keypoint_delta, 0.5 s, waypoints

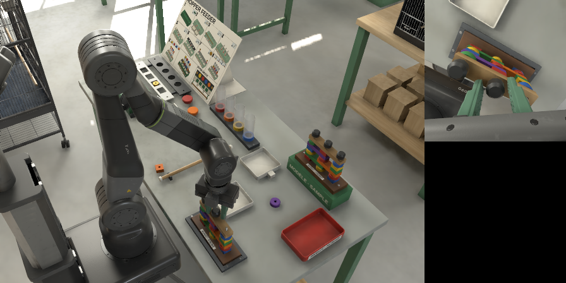R 24 1003 711, -1 100 0, 91 1 -41, 35. Base. Camera 1143, 1 71 70, 100 -1 0

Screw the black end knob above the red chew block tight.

R499500500508499442493499556 B500500500
